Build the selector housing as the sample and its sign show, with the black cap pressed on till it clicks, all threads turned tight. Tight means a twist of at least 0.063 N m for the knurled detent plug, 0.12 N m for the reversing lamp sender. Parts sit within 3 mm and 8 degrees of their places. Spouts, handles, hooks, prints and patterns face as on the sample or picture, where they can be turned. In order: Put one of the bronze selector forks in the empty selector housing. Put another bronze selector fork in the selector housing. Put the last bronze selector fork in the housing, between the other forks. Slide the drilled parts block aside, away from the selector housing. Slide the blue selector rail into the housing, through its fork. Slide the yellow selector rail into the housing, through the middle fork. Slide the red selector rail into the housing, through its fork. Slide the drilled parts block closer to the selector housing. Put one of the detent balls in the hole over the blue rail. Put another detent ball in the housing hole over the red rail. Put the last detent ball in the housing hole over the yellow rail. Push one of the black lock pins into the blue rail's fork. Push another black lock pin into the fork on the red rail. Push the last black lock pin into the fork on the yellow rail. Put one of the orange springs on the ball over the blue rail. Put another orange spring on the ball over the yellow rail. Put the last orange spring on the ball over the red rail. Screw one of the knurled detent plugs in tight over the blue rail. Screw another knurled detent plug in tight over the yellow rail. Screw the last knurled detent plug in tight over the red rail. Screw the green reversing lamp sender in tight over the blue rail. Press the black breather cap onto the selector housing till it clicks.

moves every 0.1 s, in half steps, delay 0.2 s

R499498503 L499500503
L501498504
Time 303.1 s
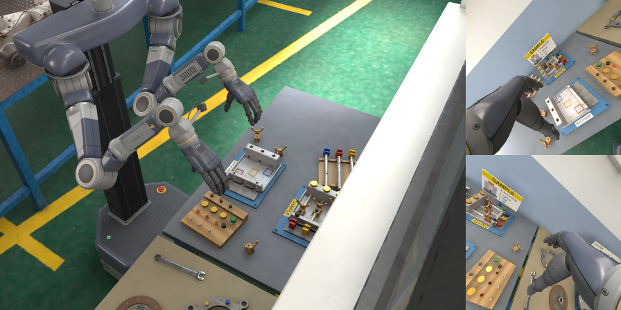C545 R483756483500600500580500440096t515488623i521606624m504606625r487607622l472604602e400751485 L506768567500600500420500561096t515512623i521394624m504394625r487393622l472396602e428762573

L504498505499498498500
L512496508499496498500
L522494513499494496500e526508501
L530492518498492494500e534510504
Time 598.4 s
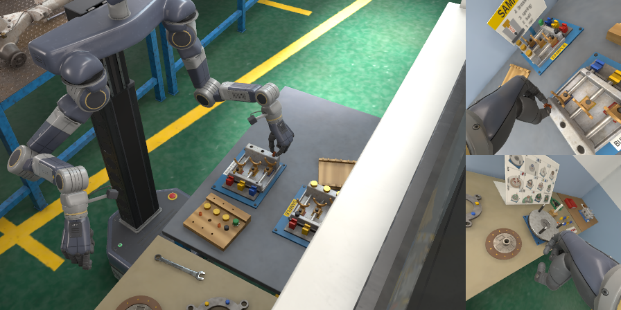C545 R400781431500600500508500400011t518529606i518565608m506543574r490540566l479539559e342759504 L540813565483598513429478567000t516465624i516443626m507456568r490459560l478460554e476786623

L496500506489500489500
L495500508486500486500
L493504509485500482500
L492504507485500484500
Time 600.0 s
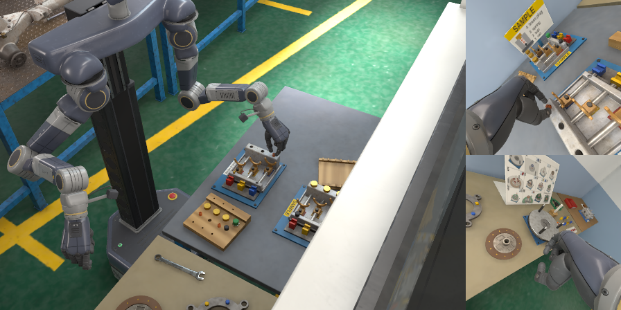C545 R400781431500600500508500400011t518529606i518565608m506543574r490540566l479539559e342759504 L538812566497600499427499569005t515468624i516440626m507456568r490459560l478460554e460789622

L449490432500518500500m500500502r500500502l501501504
L440498420500520500500m500500502r500500502l501501503
L438504416500522500500m500500502r500500502l500500502
L438506416499522498500m500500502r500500502l500500501e533496498
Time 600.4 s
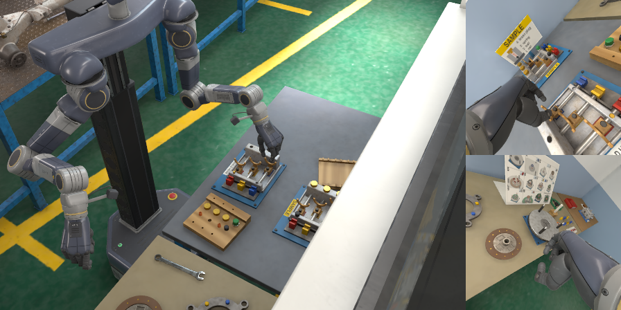C545 R400781431500600500508500400011t518529606i518565608m506543574r490540566l479539559e342759504 L530809553498600500435499576011t515471624i515435625m507456570r490459563l479461558e462788622

L438506416499522498500i500501500m500500502l500500501
L438506416498522501500i500501500r500501501
L436506415498522501500m499500502r500501501
L438506414499522498500
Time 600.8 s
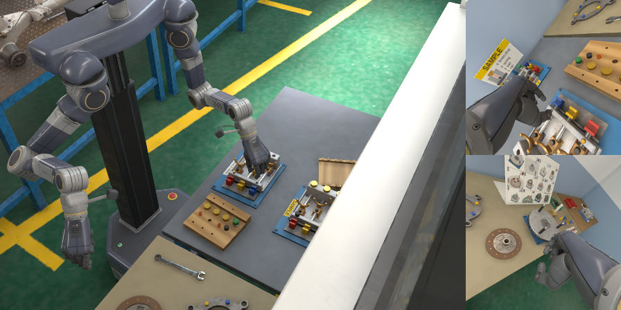C545 R400781431500600500508500400011t518529606i518565608m506543574r490540566l479539559e342759504 L516810534499600501449499586011t515471624i515434625m507456573r490459565l479461559e469788621

L438506416499522498500m500500501
L438506416498522501500
L437510417498522501500
L439516418497520499500
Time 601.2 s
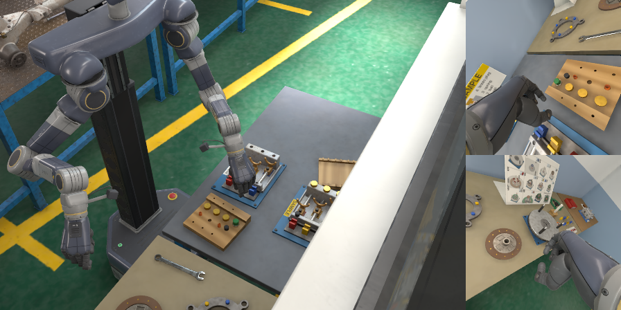C545 R400781431500600500508500400011t518529606i518565608m506543574r490540566l479539559e342759504 L503812515499600501464499593011t515471624i515435625m506456574r490460566l479461560e481785614

L445524429497518499500e528476444
L457532442498516501500
L474530465498510501500
L489524487
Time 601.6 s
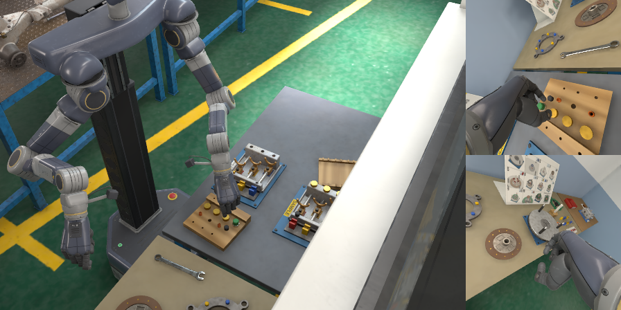C545 R400781431500600500508500400011t518529606i518565608m506543574r490540566l479539559e341759504 L490816498500600501478499598011t515471624i515435625m507456574r490460566l479461560e489779602

L497514499
L501508502
L501502502
hold
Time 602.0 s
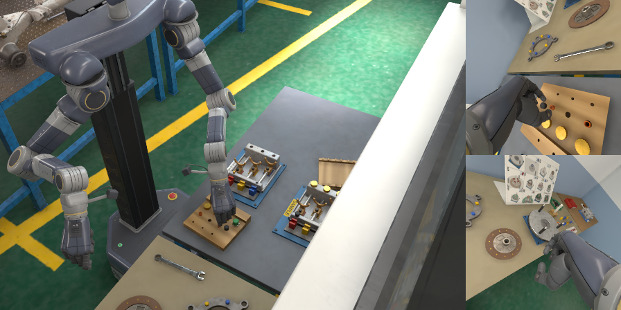C545 R400781431500600500508500400011t518529606i518565608m506543574r490540566l479539559e341759504 L487821494500600500481500598011t515471624i515435625m507456574r490460566l479461560e489778598

hold
L499506503
L499514503
L499520503
L499522503
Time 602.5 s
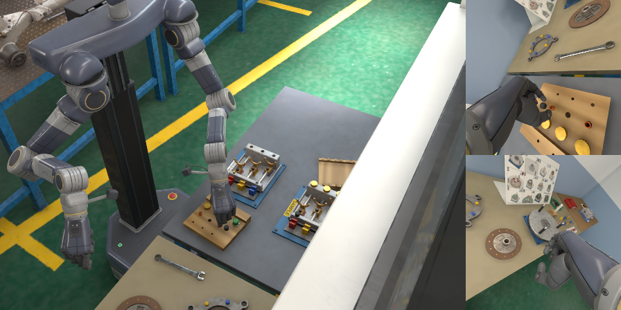C545 R400781431500600500508500400011t518529606i518565608m506543574r490540566l479539559e341759504 L487822494500600500481500598011t515471624i515435625m507456574r490460566l479461560e489778598

L499520503
L499514503
L499506503
hold
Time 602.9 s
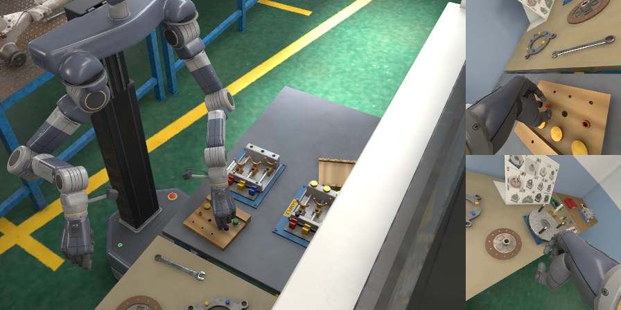C545 R400781431500600500508500400011t518529606i518565608m506543574r490540566l479539559e341759504 L487827494500600500481500598011t515471624i515435625m507456574r490460566l479461560e488779598

hold
Lt499495500i500505500
hold
Lt500495500i501505500
L499500503500502500500t501496500i501506500
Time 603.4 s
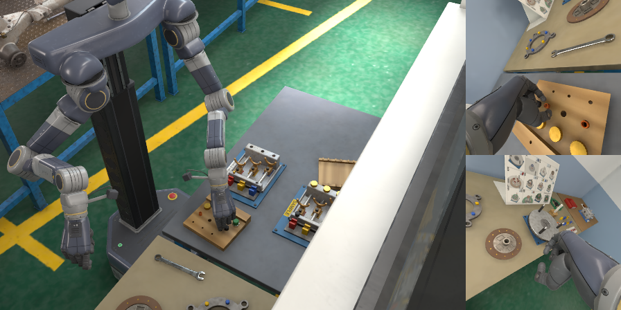C545 R400781431500600500508500400011t518529606i518565608m506543574r490540566l479539559e341759504 L487828494500600500481500598008t515469624i515437626m507456574r490460566l479461560e488779598

Lt500496500
Lt500496500i500506500
Lt500498499i500504499
Lt501494498i501508497m500500498r500500498l500500498
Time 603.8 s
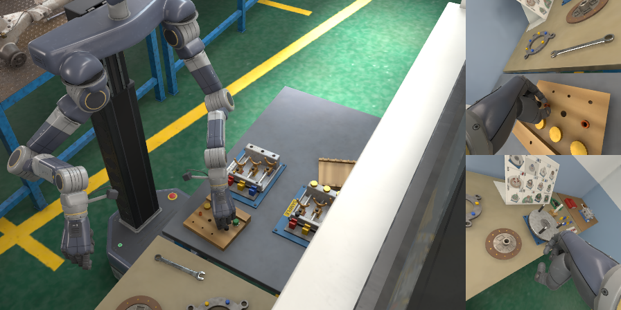C545 R400781431500600500508500400011t518529606i518565608m506543574r490540566l479539559e341759504 L487828494500600500482500598002t515465625i516441626m506456574r490460566l479461560e488779598

L501494504t501493498m500500497r500500497l501500497
L501482504t501491497i502508497m500500497r500500497
L501466502t501492498i501507498m500500497r500500497l501499497
L501452502t500495499i500505499m500500497r500500497
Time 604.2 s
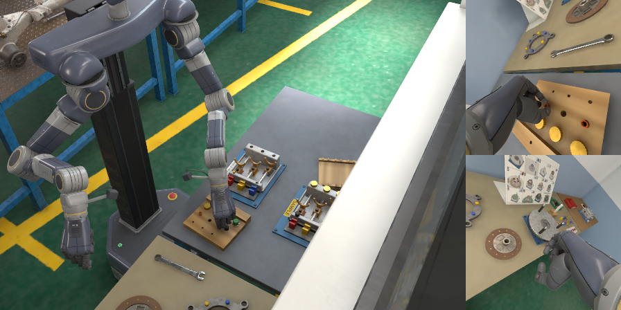C545 R400781431500600500508500400011t518529606i518565608m506543574r490540566l479539559e341759504 L487827494500600500482500598000t515465624i516443626m507456573r490460564l479461558e488779598

L505446513i500505499m500500497r500499498
L516446530502500499500l500500499
L529454553504500500500
L540464577507500502500e501510547
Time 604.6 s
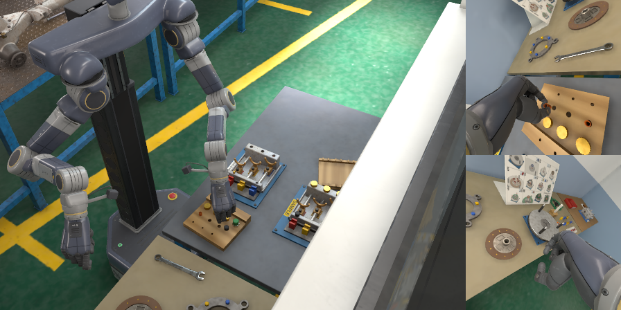C545 R400781431500600500508500400011t518529606i518565608m506543574r490540566l479539559e341759504 L488818495500600500482500598001t515465625i516442626m507456569r490460560l479460555e489778598

L545474590507500502500e493514556
L549484595507500502500t501493498i501506498e483516558
L549490595509500501500i501507498m500500499
L549492595509500501500t501492498r500499499
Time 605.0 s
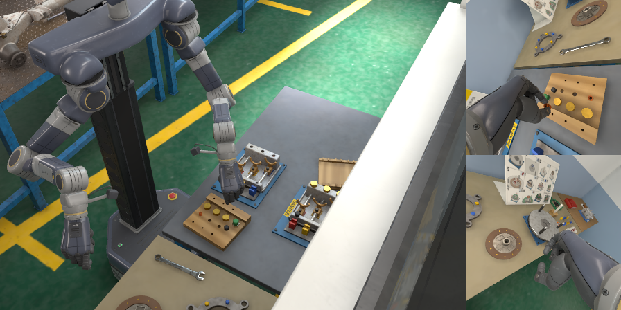C545 R400781431500600500508500400011t518529606i518565608m506543574r490540566l479539559e341759504 L496810510499600504482496598001t515465625i516443626m507456568r490459560l479460554e489781608

L551494596509500501500t501491497i501508497m500500498l500499499
L551496596509500501500m500500498r499499498l500499498
L551496596509500501500m500500498
L551494596510500503500t501492498
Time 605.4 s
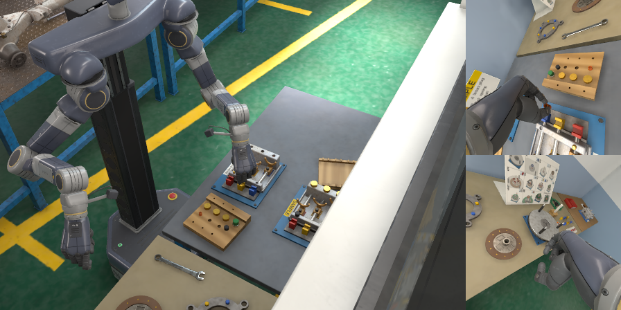C545 R400781431500600500508500400011t518529606i518565608m506543574r490540566l479539559e341759504 L508808533499599510481490598000t515464624i516443626m507456567r490458559l479459554e480785621

L551494596509500501500
L549498597509500501500e491500522
L548502593507500502500
L545506586507500502500t501493498i501507498r500499499
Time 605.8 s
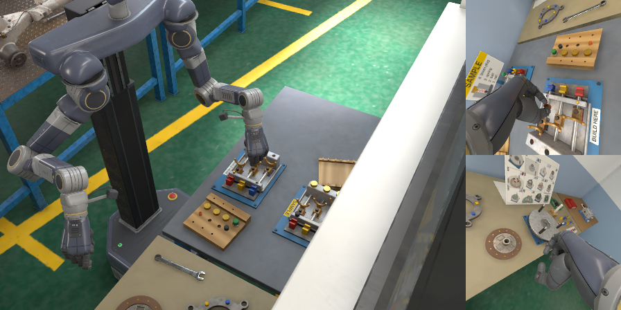C545 R400781431500600500508500400011t518529606i518565608m506543574r490540566l479539559e341759504 L518807551498599515481485597000t515464624i516443626m507456565r490458558l478459553e475786624

L534512566507500502500t501494498i501506498
L519514540t501495499i501505499m500500501r500500501l500500501
L510512520m500500502r500501502
L504508509l501501502
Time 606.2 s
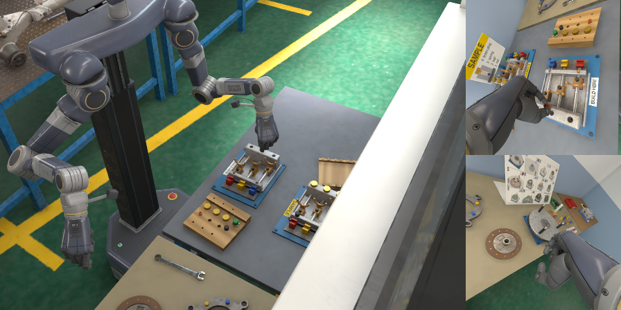C545 R400781431500600500508500400011t518529606i518565608m506543574r490540566l479539559e342759504 L527808569496598520482480596000t515464625i516443626m507456565r490458558l478459552e474786628

hold
L501500502
hold
hold
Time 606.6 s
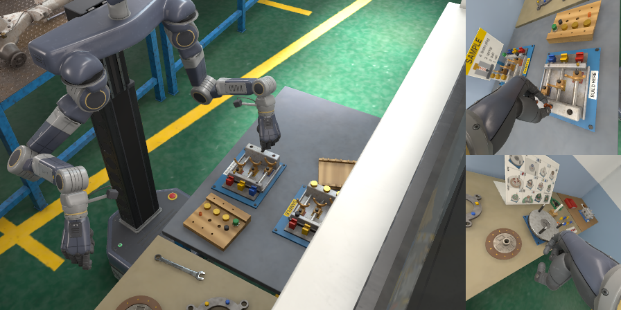C545 R400781431500600500508500400011t518529606i518565608m506543574r490540566l479539559e342759504 L528810572496598521482479596001t515465625i516442626m507456567r490459560l479460554e473786628

hold
L498504501500500504500
L498508501500500506500
L499510503
L499508503
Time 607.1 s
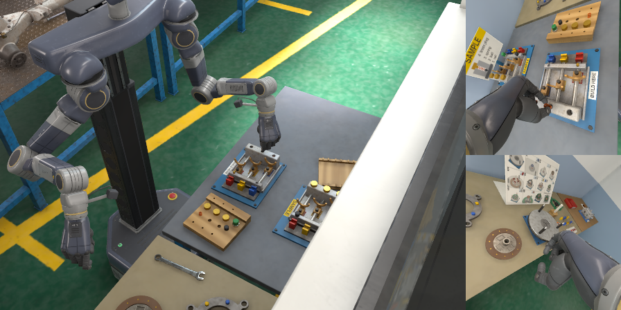C545 R400781431500600500508500400011t518529606i518565608m506543574r490540566l479539559e342759504 L528811572494598521482479596001t515465625i516442626m507456567r490459560l479460554e473786628

L498504501
L500502500498500501500
L500502500496500500500
L501500502491500499500
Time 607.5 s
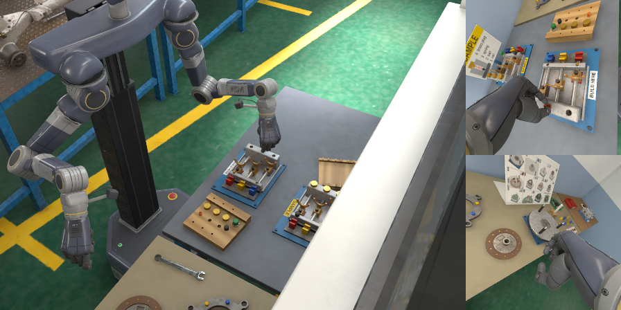C545 R400781431500600500508500400011t518529606i518565608m506543574r490540566l479539559e342759504 L528813571494598521482479596001t515465625i516442626m507456567r490459560l479460554e473786628

L498500505486500497500
L497500510480500497500
L498502511477500496500
L498504511479500495500
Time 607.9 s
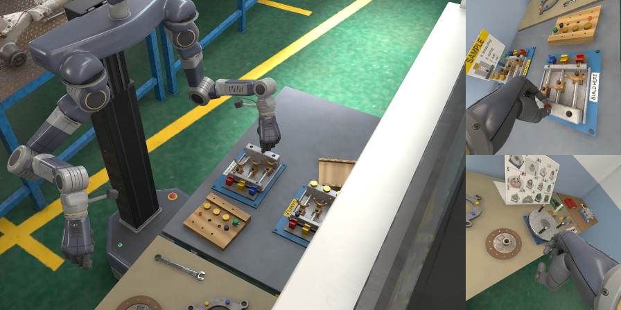C545 R400781431500600500508500400011t518529606i518565608m506543574r490540566l479539559e342759504 L528813571495599513482487597001t515465625i516442626m507456567r490459560l479460554e470787627

L498504507488500496500
L499502503496500500500
hold
hold
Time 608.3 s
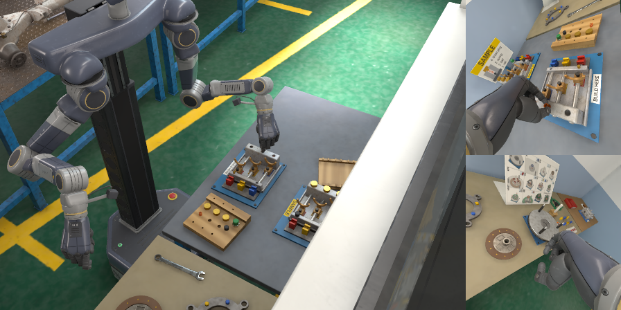C545 R400781431500600500508500400011t518529606i518565608m506543574r490540566l479539559e342759504 L528814572498600500482499598001t515465625i516442626m507456567r490459560l479460554e461788625

L499498503t501496499i500504499m500500501r500500501
L499496503t500499500i500501500m500500501r500500501
Lt500501500i500499500m500500499r500500499
L501496502t500502500i500498500m500500499r500500499
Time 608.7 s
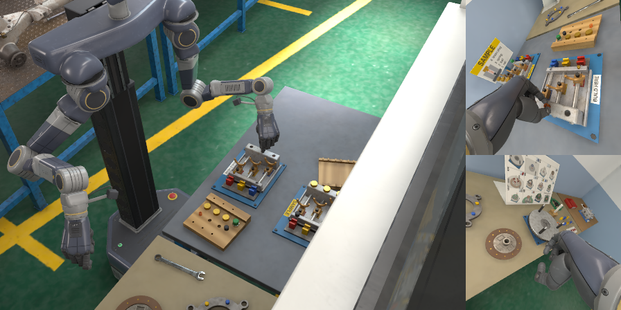C545 R400781431500600500508500400011t518529606i518565608m506543574r490540566l479539559e342759504 L528814572497600500482499598001t515465625i516442626m507456568r490459560l479460555e461788625

L501486502t500503500i500497500
L499474503t500504500i500496500
L499468503t500505499i499494499m500501503r500500502l500500502
L499472503t500503499i499496499m500502504r500502503l500501503
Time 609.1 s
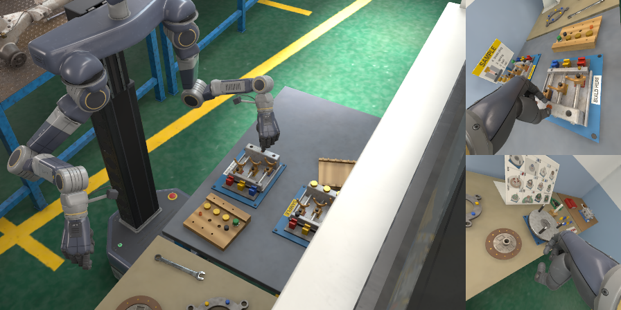C545 R400781431500600500508500400011t518529606i518565608m506543574r490540566l479539559e342759504 L528811572497600500482499598005t515467625i516439626m507456567r490459560l479460555e462788625

L499482503m500501504r500502503
L498492501r500501503l500501502
L500496500i500501500m499500502l500500502
L501498502i500501500m499500502r500500502
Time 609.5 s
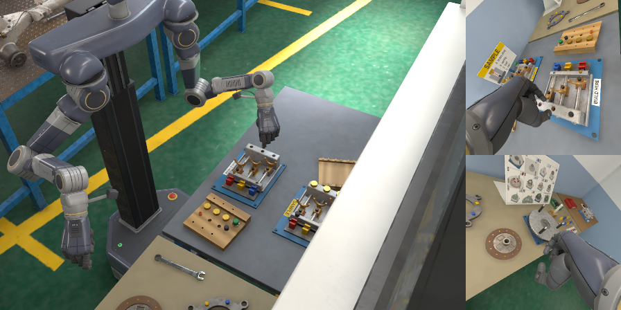C545 R400781431500600500508500400011t518529606i518565608m506543574r490540566l479539559e342759504 L528807573497600500482499598010t515471624i515435625m507457571r490461563l478461557e465788626

Lr500499502
Lm500499502
B499501500
B493507500
B482517501
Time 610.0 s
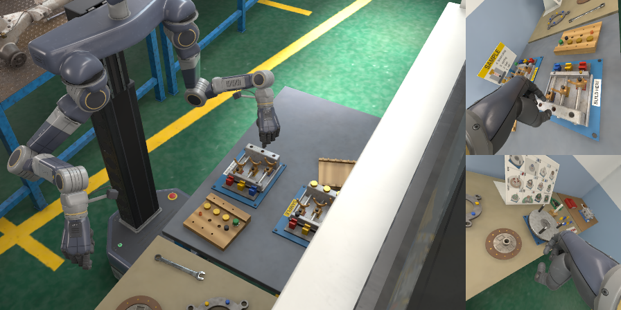C545 R400781431500600500508500400011t518529606i518565608m506543574r490540566l479539559e342759504 L528806572497600500482499598010t515471624i515435625m506457573r490460566l478461559e465788626

B472526502
B469530502
B472527501
B481518501
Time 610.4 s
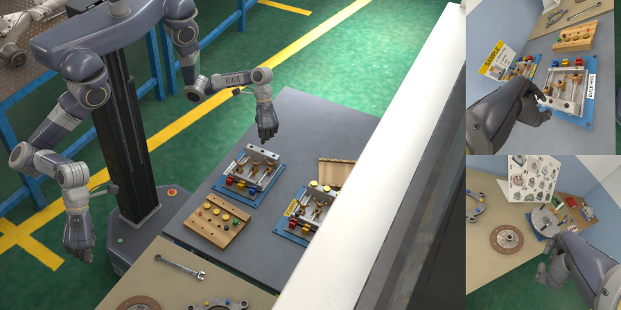C545 R399781442500600500508500400011t518529606i518565608m506543574r490540566l479539559e339759518 L526806584497600501482499598010t515471624i515436625m506456574r490460566l478461559e463788641

B493507500
hold
hold
hold
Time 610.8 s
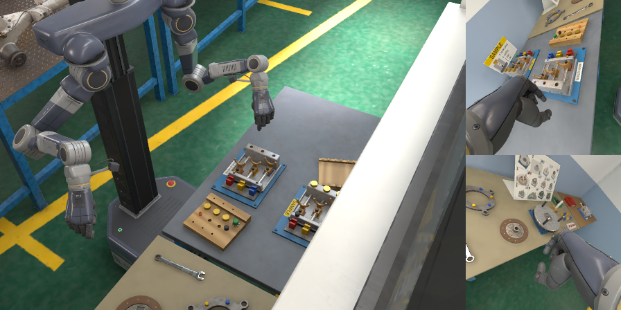C545 R397780455500600499508499400011t518529606i518565608m506543574r490540566l479539559e339759525 L525806596497600499481500598010t515471624i515436625m506456574r490460566l478461559e462788648

hold
hold
hold
hold
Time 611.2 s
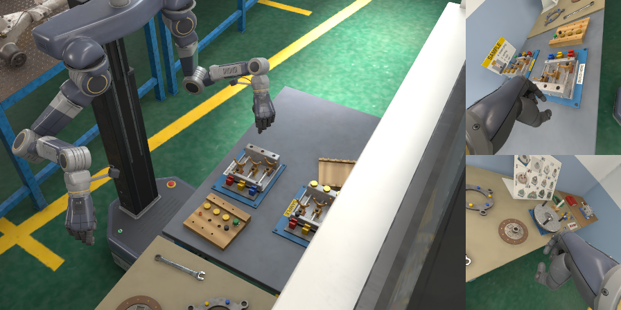C545 R398781451500600500508500400011t518529606i518565608m506543574r490540566l479539559e339759524 L525806593497600500482499598010t515471624i515436625m506456574r490460566l478461559e462788647

hold
hold
L494490496t500501500i500499500
L485484484
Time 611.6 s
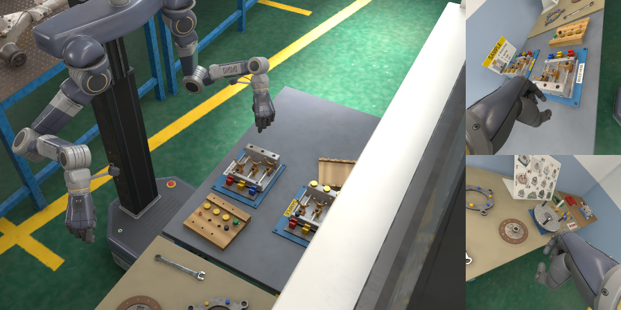C545 R398781452500600500508500400011t518529606i518565608m506543574r490540566l479539559e339759524 L525806594497600500481499598010t515471624i515436625m506456574r490460566l478461559e462788647

L472484459
L458490435
L448496419499500498500
L442502415
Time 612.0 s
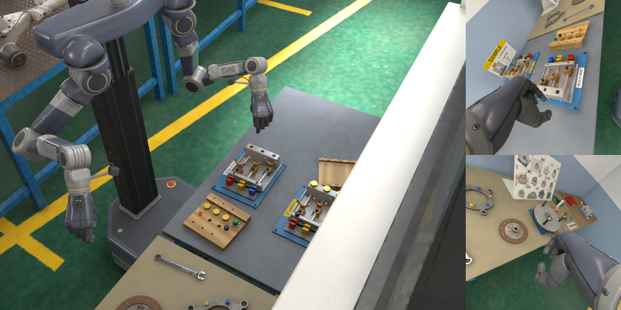C545 R398781452500600500508500400011t518529606i518565608m506543574r490540566l479539559e339759524 L522804589497600500481499598011t515472624i515435625m506456574r490460566l478461559e462788647

L442506413
L443508412
L443510412499500498500
L443510410
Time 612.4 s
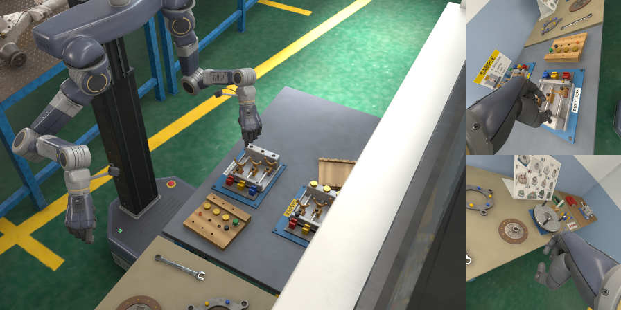C545 R398781452500600500508500400011t518529606i518565608m506543574r490540566l479539559e339759524 L510804570498600500481499598011t515472624i515435625m506456574r490460566l478461559e462788645

L443508410e558488483
L443508412e562484472
L444508414e558482457
L442508413497500499500e552480444
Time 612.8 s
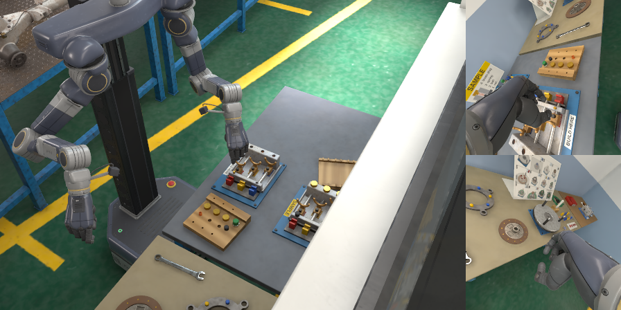C545 R398781452500600500508500400011t518529606i518565608m506543574r490540566l479539559e339759524 L498806550498600501482499598012t515472624i515435625m506456574r490460566l478461559e472786642

L443508412
L443510412
L443516412
L447522415499500498500
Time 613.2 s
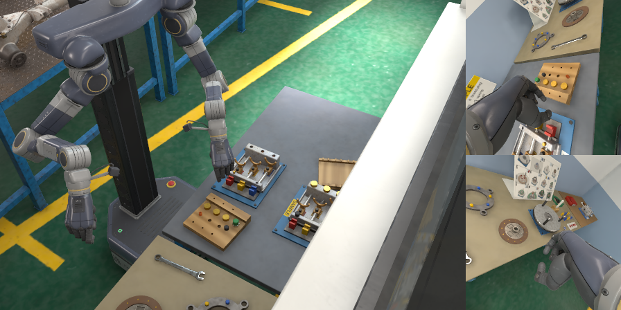C545 R398781452500600500508500400011t518529606i518565608m506543574r490540566l479539559e339759524 L484809528499600500482499598012t515472624i515435625m506456574r490460566l478461559e485780625

L455532427
L464538443
L480536469
L494528489
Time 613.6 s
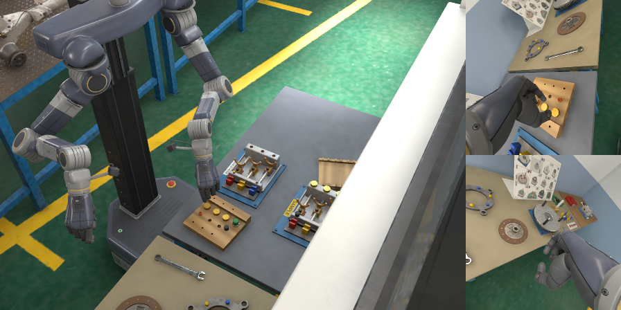C545 R398781452500600500508500400011t518529606i518565608m506543574r490540566l479539559e339759525 L473814512500600501482499598012t515472624i515435625m506456574r490460566l478461559e486776613

L502516499
L501506502
L501502502
hold
